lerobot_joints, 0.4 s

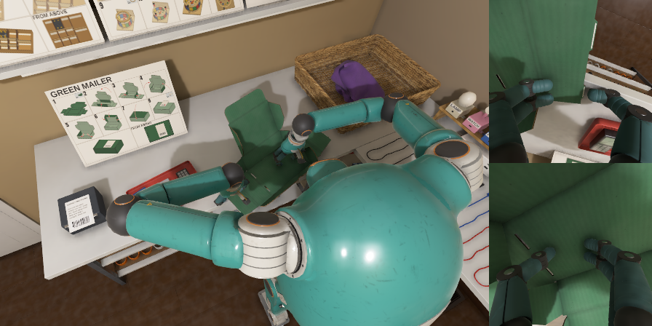R joints 70 39 -73 108 60 -82 -6, 409 -59 19, 14 4 -99, 2 100 4, 43, tips 0 -32 144, 12 28 146, -12 28 146. L joints 60 66 -78 131 47 -71 15, 348 197 9, 24 -5 -97, -32 94 -13, 46, tips 0 32 129, 12 -31 131, -12 -31 131. Torso joints 476. Base. Camera -120 346 936, 52 -22 -83, -37 -93 2
{"right_j1.pos": 70.4, "right_j2.pos": 39.2, "right_j3.pos": -73.4, "right_j4.pos": 107.8, "right_j5.pos": 60.2, "right_j6.pos": -81.9, "right_j7.pos": -5.7, "right_grip.pos": 34, "right_thumb_x.pos": 0.0, "right_thumb_y.pos": -31.6, "right_thumb_z.pos": 143.5, "right_index_x.pos": 11.5, "right_index_y.pos": 28.2, "right_index_z.pos": 145.6, "right_middle_x.pos": -11.5, "right_middle_y.pos": 28.1, "right_middle_z.pos": 145.8, "left_j1.pos": 59.9, "left_j2.pos": 66.4, "left_j3.pos": -78.0, "left_j4.pos": 131.4, "left_j5.pos": 47.2, "left_j6.pos": -70.9, "left_j7.pos": 15.4, "left_grip.pos": 37, "left_thumb_x.pos": 0.0, "left_thumb_y.pos": 32.1, "left_thumb_z.pos": 129.4, "left_index_x.pos": 11.5, "left_index_y.pos": -31.4, "left_index_z.pos": 130.6, "left_middle_x.pos": -11.5, "left_middle_y.pos": -31.1, "left_middle_z.pos": 130.6, "t1.pos": 475.6, "forward.pos": 0.0, "left.pos": 0.0, "turn_left.pos": 0.0}

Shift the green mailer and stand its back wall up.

{"right_j1.pos": 69.2, "right_j2.pos": 39.2, "right_j3.pos": -73.9, "right_j4.pos": 106.8, "right_j5.pos": 59.0, "right_j6.pos": -79.7, "right_j7.pos": -6.6, "right_grip.pos": 32, "right_thumb_x.pos": 0.0, "right_thumb_y.pos": -29.5, "right_thumb_z.pos": 144.6, "right_index_x.pos": 11.5, "right_index_y.pos": 28.4, "right_index_z.pos": 146.4, "right_middle_x.pos": -11.5, "right_middle_y.pos": 28.2, "right_middle_z.pos": 145.8, "left_j1.pos": 59.4, "left_j2.pos": 65.6, "left_j3.pos": -78.4, "left_j4.pos": 130.1, "left_j5.pos": 46.5, "left_j6.pos": -70.3, "left_j7.pos": 14.9, "left_grip.pos": 37, "left_thumb_x.pos": 0.0, "left_thumb_y.pos": 32.1, "left_thumb_z.pos": 129.4, "left_index_x.pos": 11.5, "left_index_y.pos": -31.2, "left_index_z.pos": 130.1, "left_middle_x.pos": -11.5, "left_middle_y.pos": -30.9, "left_middle_z.pos": 130.7, "t1.pos": 474.6, "forward.pos": 0.1, "left.pos": -0.1, "turn_left.pos": 0.0}
